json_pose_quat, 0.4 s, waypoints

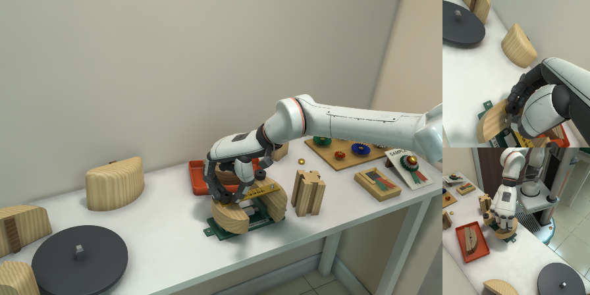R 418 396 916, 0 0 -100, 57 82 0, 22, tips 21 43 176, 33 87 177, 9 86 177, -14 57 90, -30 57 81. Base. Camera -463 561 1681, 81 -13 -57, -11 -99 6
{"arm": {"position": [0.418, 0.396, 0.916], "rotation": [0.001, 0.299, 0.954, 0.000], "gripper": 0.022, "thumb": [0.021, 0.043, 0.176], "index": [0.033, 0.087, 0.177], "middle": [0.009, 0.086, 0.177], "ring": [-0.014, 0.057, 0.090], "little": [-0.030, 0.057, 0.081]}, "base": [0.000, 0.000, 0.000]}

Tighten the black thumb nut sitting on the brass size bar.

{"arm": {"position": [0.418, 0.396, 0.917], "rotation": [-0.001, 0.449, 0.894, -0.001], "gripper": 0.007, "thumb": [0.024, 0.066, 0.169], "index": [0.031, 0.075, 0.174], "middle": [0.008, 0.075, 0.172], "ring": [-0.014, 0.058, 0.084], "little": [-0.030, 0.058, 0.076]}}
